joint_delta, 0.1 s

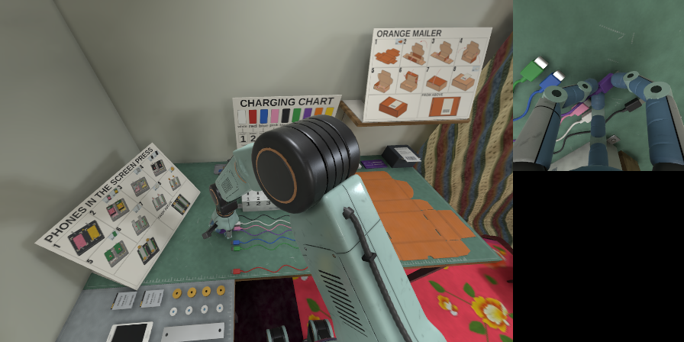R joints -31 34 105 1 28 10, 407 283 22, 3 12 -99, 94 32 7, 15, tips 0 -9 147, 22 14 148, -10 5 147. Torso joints 244. Base. Camera 55 201 695, 70 -8 -71, -12 -99 0

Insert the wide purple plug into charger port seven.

R492495489469526535485t500507497i492494496m509495495 B500500500
